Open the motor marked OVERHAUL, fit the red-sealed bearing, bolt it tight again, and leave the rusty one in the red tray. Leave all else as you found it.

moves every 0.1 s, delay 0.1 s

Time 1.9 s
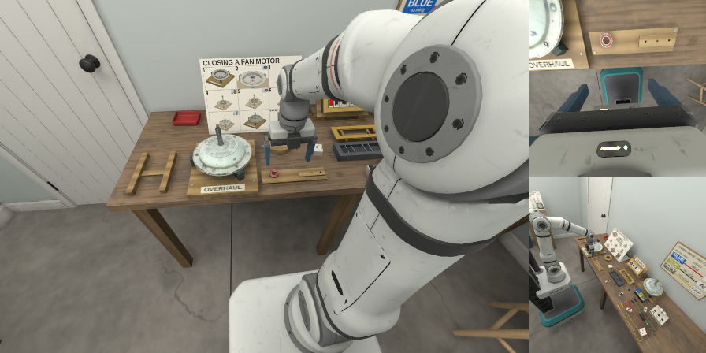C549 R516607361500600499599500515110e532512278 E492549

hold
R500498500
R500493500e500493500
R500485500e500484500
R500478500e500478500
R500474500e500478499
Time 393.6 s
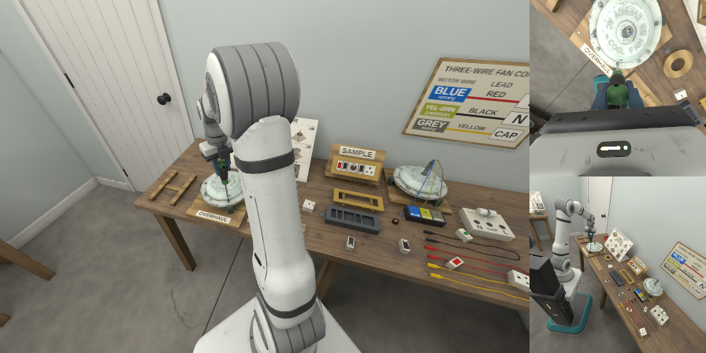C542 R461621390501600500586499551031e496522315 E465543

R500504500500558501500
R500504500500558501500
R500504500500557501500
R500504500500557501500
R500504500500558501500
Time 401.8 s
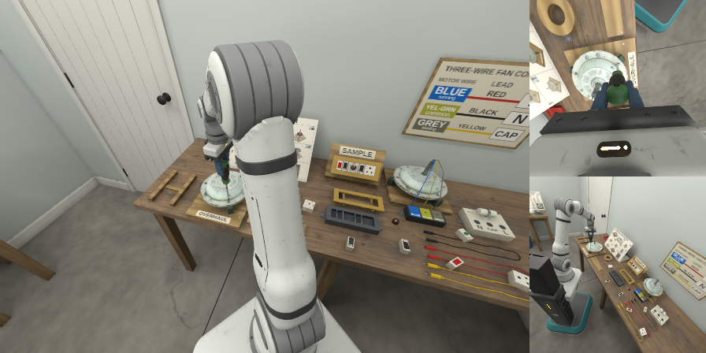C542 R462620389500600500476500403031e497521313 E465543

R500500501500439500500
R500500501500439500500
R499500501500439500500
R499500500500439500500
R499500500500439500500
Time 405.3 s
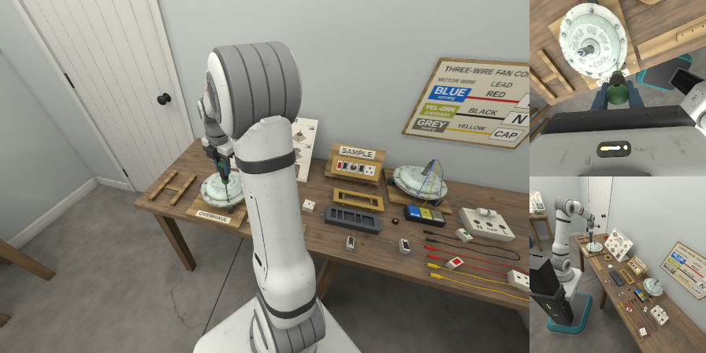C542 R461621390500600500577500436031e497521314 E465543

R501507499500563500500
R501507498500562500500
R500507499499562500500
R500507499499562501500
R500507499499563501500
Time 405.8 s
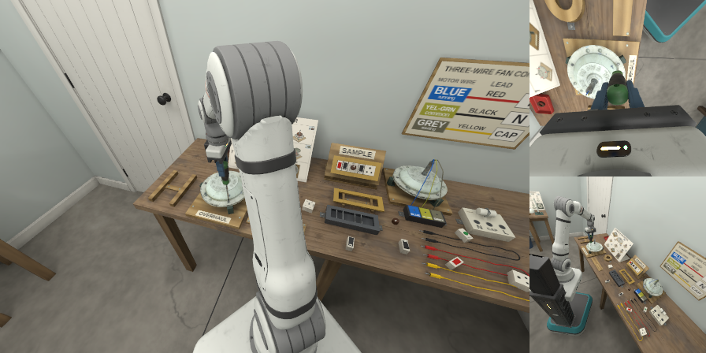C542 R461621390500600500475500403031e497521314 E465543

R499507499499559501500
R499507500499538500500
hold
hold
hold
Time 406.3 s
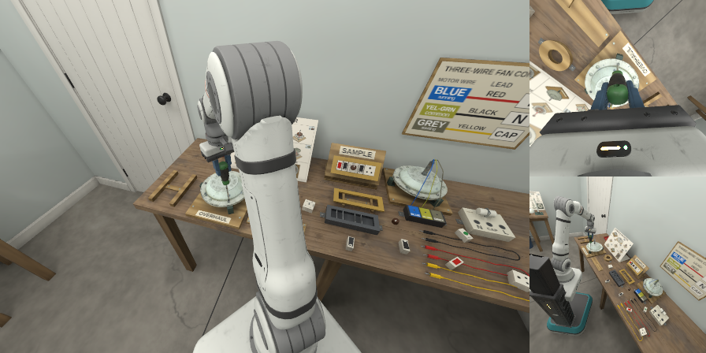C542 R461621390500600500421500439031e497521314 E465543

R500501500
R500497500500497500500
R500496500500476500500
R500496500500453500500
R500499501500442500500
R500500501500439500500
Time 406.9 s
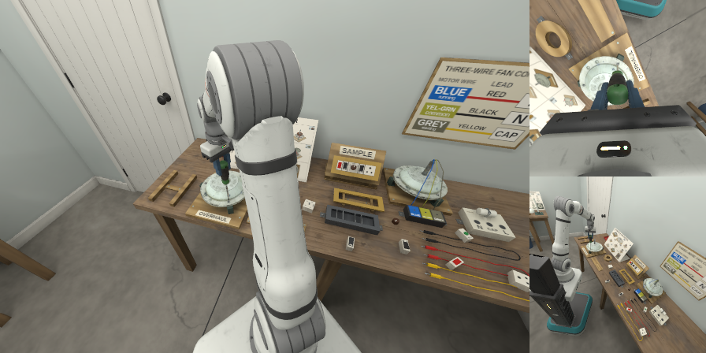C542 R461620389500600500446500416031e497521313 E465543

R501500501500439500500
R500499501500439500500
R500500501500439500500
R499500501500439500500
R499500500500439500500
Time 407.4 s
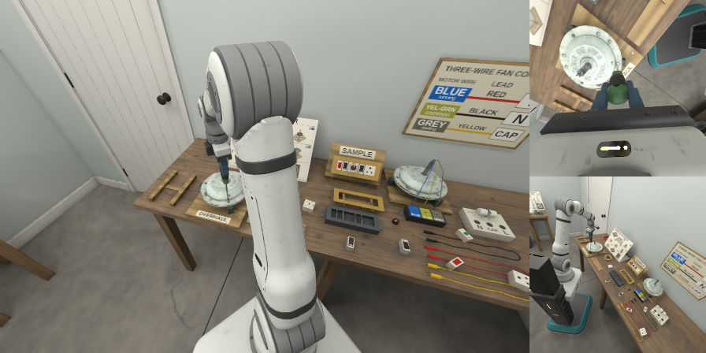C542 R461620390500600500552500415031e497521313 E465543

R499500500501439500500
R499500500501439500500
R499499500500439499500
R499499500500439499500
R499500499500439500500
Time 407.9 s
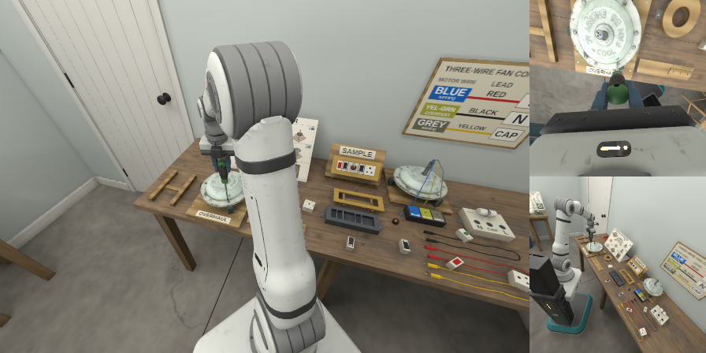C542 R461620390500600500600500510031e497521314 E465543

R500500498500438500500
R500500499501438500500
R500500499501439500500
R500499499500439500500
R500499499500439499500
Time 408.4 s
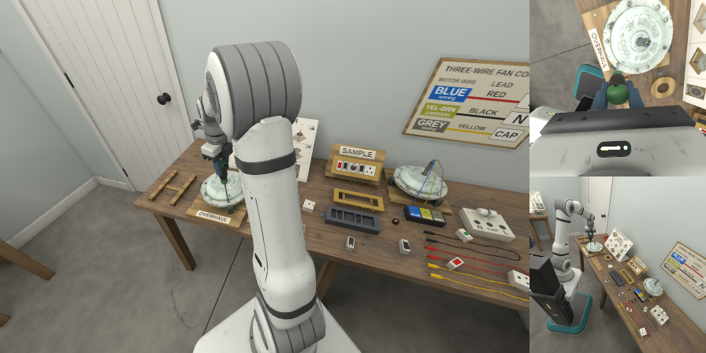C542 R461620389500600500534500594031e497521313 E465543

R500500499501439499500
R500500499501439500500
R501499499500443500500
R501499500500464500500
R500500500500486500500
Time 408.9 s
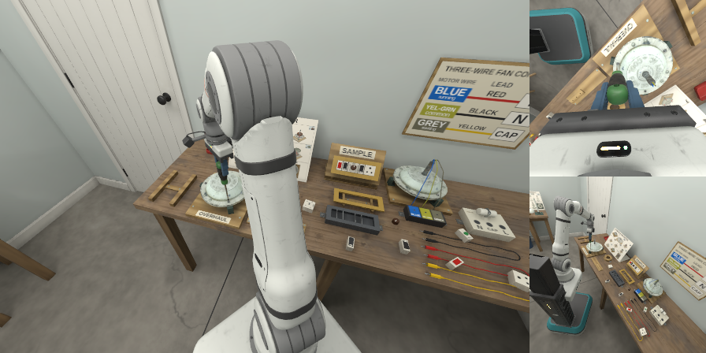C542 R461620389500600500432500573031e497521313 E465543

hold
hold
R500500500
R500501500
R500505500
R500508500500504500500
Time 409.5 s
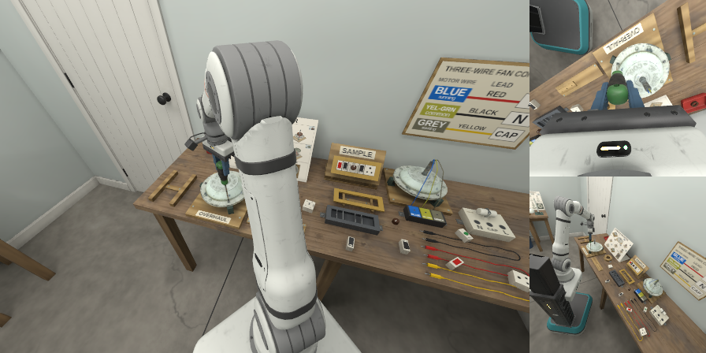C542 R461620389500600500423500564031e497521313 E465543

R499506500500525500500
R500505500500547500500
R500505500499559500500
R500504501499561501500
R500504500499562501500
